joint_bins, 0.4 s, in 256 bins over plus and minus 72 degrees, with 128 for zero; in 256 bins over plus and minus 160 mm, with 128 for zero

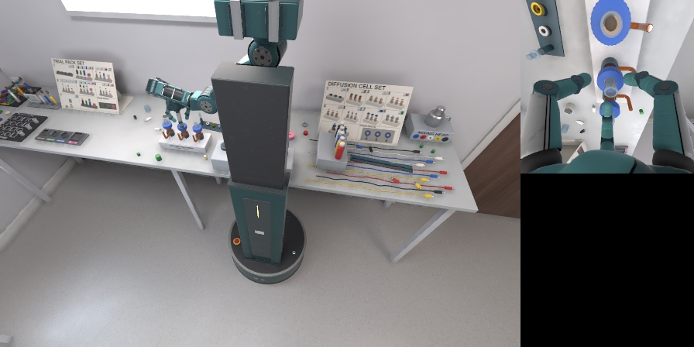R joints -84 40 60 -40 -110 -76, 199 488 152, 2 6 -100, -87 49 1, 55, tips 0 -36 152, 31 18 152, -31 18 152. Torso joints 835. Base. Camera -699 -157 986, 60 16 -79, 21 -98 -3

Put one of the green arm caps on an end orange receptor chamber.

134 116 164 122 130 87 95 128 128 128 128 128 128 128 128 128 128 128 128 128
